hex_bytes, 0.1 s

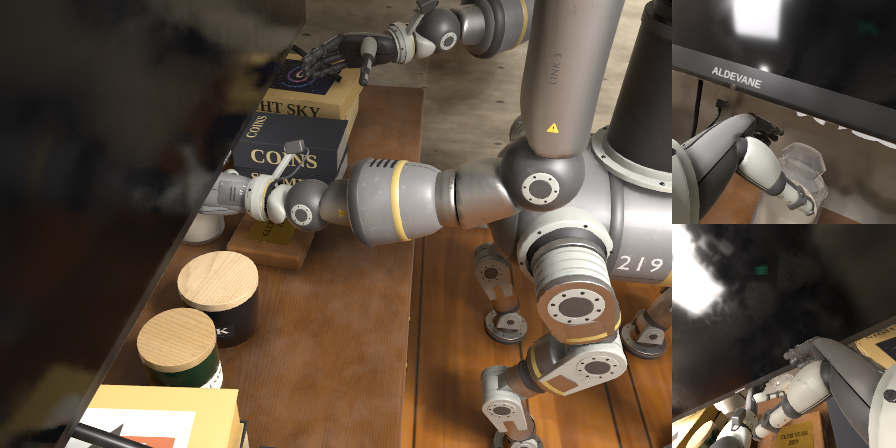R -2 394 884, -48 25 -84, -88 -10 47, 81, tips 13 -10 103, 18 89 104, 3 90 105, -11 90 102, -24 88 86. L -213 517 780, -56 33 75, 82 36 45, 81, tips 12 9 104, 18 -88 105, 3 -88 105, -10 -88 102, -24 -86 87. Camera 643, 0 62 79, 100 0 0

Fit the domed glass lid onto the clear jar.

8007FF8018008008000008008008008008008008008008008008008008008008007BF8677507ED7C77E0000800800800800800800800800800800800800800800800
